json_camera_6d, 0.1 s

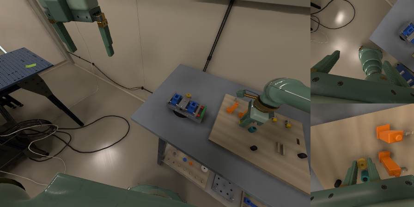R 412 87 525, 1 62 78, 52 -67 53, 24. L -186 -157 322, 0 62 78, 98 15 -12, 110. Base. Camera 513, 0 -62 -78
{"right": {"position": [0.412, 0.087, 0.525], "rotation": [-0.853, -0.405, 0.331, 0.523, -0.670, 0.527], "gripper": 0.024}, "left": {"position": [-0.186, -0.157, 0.322], "rotation": [0.191, -0.770, 0.608, 0.982, 0.150, -0.119], "gripper": 0.110}, "base": [0.000, 0.000, 0.000]}

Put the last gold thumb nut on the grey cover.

{"right": {"position": [0.411, 0.079, 0.516], "rotation": [-0.853, -0.405, 0.330, 0.522, -0.670, 0.527], "gripper": 0.001}, "left": {"position": [-0.186, -0.157, 0.322], "rotation": [0.191, -0.771, 0.608, 0.982, 0.150, -0.119], "gripper": 0.110}, "base": [0.000, 0.000, 0.000]}
